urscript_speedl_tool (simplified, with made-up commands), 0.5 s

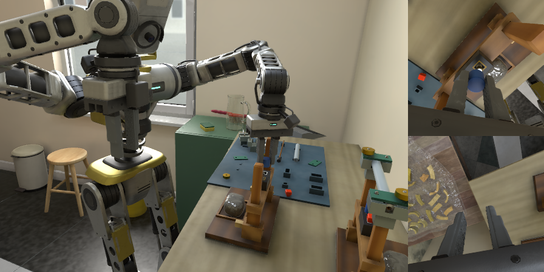R -133 191 463, 0 100 0, 44 0 90, 29. L 172 322 706, 0 100 1, -99 0 -15, 21. Base. Camera 532, 1 34 94, 100 -2 0

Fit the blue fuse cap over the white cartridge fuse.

right: speedl(in_tool([0.000, 0.000, 0.000, 0.00, 0.00, 0.00]), a=5)
right: rq_move(187)
left: speedl(in_tool([0.002, 0.011, 0.019, 0.01, 0.00, -0.04]), a=5)
left: rq_move(255)
set_base([0.000, 0.000, 0.000])
